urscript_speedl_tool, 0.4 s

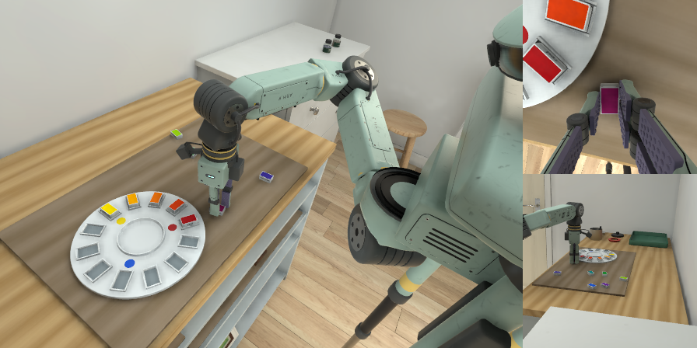R -36 509 447, 0 100 0, 28 0 96, 19. Base. Camera 543, 8 67 74, 99 -12 0

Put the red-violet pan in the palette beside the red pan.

speedl(in_tool([0.009, -0.057, -0.093, 0.00, 0.00, -0.13]), a=5)
rq_move(228)
set_base([0.000, 0.000, 0.000])
